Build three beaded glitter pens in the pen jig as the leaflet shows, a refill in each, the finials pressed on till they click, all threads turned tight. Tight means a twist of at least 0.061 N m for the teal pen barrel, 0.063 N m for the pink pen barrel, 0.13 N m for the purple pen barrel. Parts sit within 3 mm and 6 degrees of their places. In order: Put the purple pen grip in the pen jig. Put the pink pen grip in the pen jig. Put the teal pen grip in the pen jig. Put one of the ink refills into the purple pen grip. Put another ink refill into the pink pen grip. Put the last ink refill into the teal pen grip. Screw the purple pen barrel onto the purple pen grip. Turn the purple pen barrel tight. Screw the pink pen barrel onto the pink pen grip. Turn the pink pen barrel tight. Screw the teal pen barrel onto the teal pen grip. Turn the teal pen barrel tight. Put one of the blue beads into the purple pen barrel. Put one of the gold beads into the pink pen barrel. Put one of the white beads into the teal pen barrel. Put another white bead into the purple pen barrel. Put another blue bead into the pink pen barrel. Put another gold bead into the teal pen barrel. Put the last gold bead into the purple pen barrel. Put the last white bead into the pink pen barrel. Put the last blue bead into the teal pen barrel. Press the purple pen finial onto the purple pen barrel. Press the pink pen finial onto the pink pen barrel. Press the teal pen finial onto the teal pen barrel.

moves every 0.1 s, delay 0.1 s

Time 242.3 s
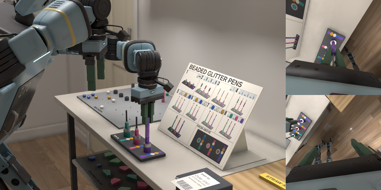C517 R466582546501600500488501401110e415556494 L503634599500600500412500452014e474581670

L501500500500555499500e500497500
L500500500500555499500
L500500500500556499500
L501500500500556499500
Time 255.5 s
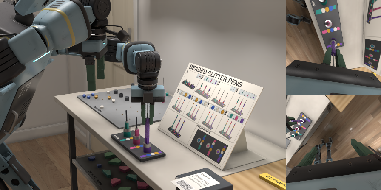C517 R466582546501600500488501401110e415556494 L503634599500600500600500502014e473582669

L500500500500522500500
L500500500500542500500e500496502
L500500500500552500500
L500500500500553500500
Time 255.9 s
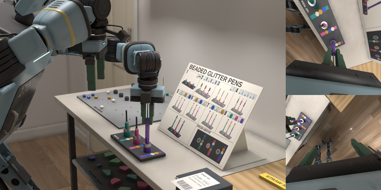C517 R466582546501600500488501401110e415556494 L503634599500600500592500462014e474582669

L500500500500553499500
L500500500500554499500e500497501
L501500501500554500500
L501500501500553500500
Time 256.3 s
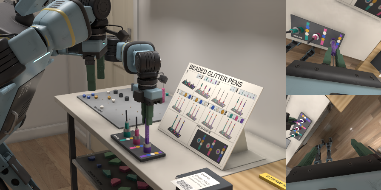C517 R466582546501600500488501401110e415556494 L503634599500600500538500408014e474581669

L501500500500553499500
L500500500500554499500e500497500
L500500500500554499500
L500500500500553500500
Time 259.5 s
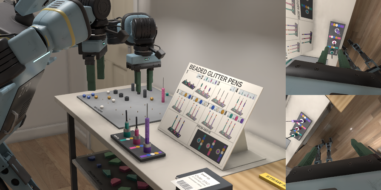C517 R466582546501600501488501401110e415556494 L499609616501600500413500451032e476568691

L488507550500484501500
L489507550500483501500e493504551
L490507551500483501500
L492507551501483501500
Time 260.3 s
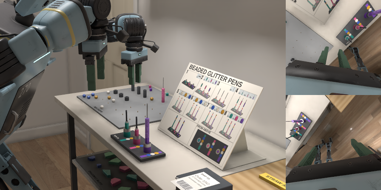C517 R466582546501600501488501401110e415556494 L492614659500600500448500415032e465573733

L508506550500481501500
L510507550500481501500
L513506549501481500500
L516506548501482500500
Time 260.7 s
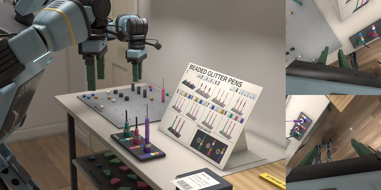C517 R466582546501600501488501401110e415556494 L495617681500600499474499403032e454576747

L519506548500482500500
L521506547500482500500e484500516
L522506546500482500500e487499512
L523506545500482500500e491501508
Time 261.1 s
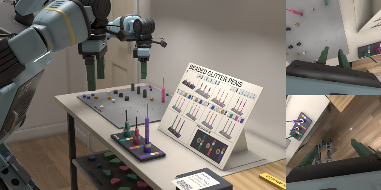C517 R466582546501600501488501401110e415556494 L503620701499600500501500400032e447577754

L523505546501483499500e493501506
L522507546501484500500e495502504
L522506546500484500500e497501502
L523506546500484499500
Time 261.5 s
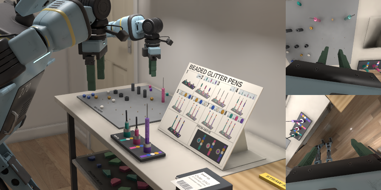C517 R466582546501600500488501401110e415556494 L513622721499600500526500403032e445577756

L523507545501486499500
L522507543501488500500
L516510533500491500500
L510513521500495499500
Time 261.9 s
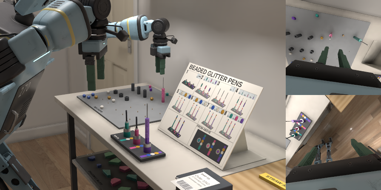C517 R466582546501600500488501401110e415556494 L522625740499600500545500411032e447578754

L505509509
hold
L501500500
hold
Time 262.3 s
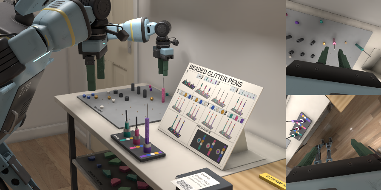C517 R466582546501600500488501401110e415556494 L524628744500600500547500412032e448579753

hold
L501509498
L502519496
L501526497
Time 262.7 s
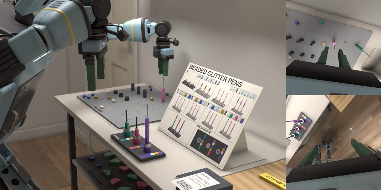C517 R466582546501600500488501401110e415556494 L524631743500600500547500412032e448581753

L501528499
L500529500e500507500
L500529500
L500523501
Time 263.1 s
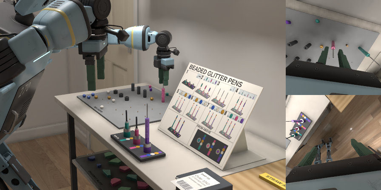C517 R466582546501600500488501401110e415556494 L525643743500600500547500412032e448584753

L500517500
L500510500
hold
hold
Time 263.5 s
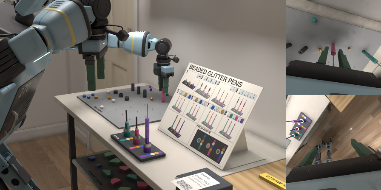C517 R466582546501600500488501401110e415556494 L525649743500600500547500412032e448586752

L500500500500500500479
hold
hold
hold
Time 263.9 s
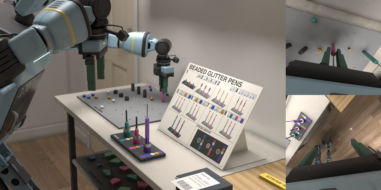C517 R466582546501600500488501401110e415556494 L525649743500600500547500412014e448586752

L500498500
L500488499
L498478496500499500500
L490476481500497500500
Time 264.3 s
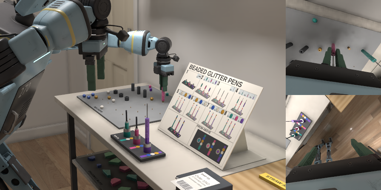C517 R466582546501600500488501401110e415556494 L524644742500600500547500412014e448585753

L481480464500495501500
L476484454500493501500e494492506
L475487451500491500500
L474489450499490500500
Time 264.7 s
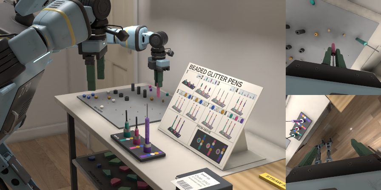C517 R466582546501600501488501401110e415556494 L515637725501600501556500417014e445582756

L474489449499489501500
L475489449499489501500
L475488449500489501500
L474488450500488501500e512495490
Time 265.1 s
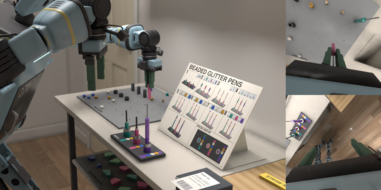C517 R466582546501600500488501401110e415556494 L505632703500600500569500427014e447582754

L475489450499488500500e514494487
L477489449499488500500e518495482
L479488448500488501500e523496476
L482489447500487501500e525496472
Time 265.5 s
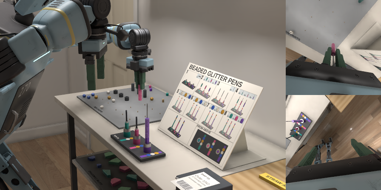C517 R466582546501600500488501401110e415556494 L495627681500600500580500440014e455579746

L486488446499487500500e526494467
L490487445499488500500
L493488445500488500500
L498487444500489500500
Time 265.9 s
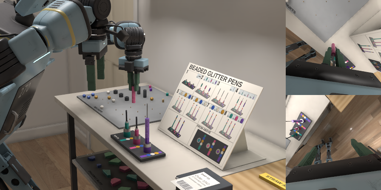C517 R466582546501600500488501401110e415556495 L490622658500600500590500456014e466577730

L502488444500489500500
L505488445499489500500e517490450
L506488445499490500500e513488449
L507489445500491500500
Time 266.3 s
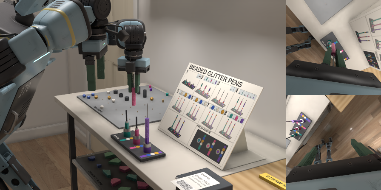C517 R466582546501600500488501401110e415555494 L492617634500600500596500471014e474573708

L507492448500492500500
L506500460499495499500
L504509476499497499500
L502509490
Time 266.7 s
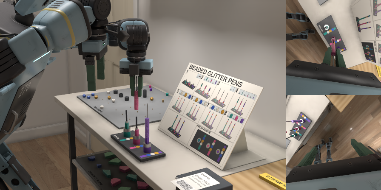C517 R466582546501600500488501401110e415556494 L494617617500600500598500479014e476572691

hold
L500500500
hold
L500501501
L500506502
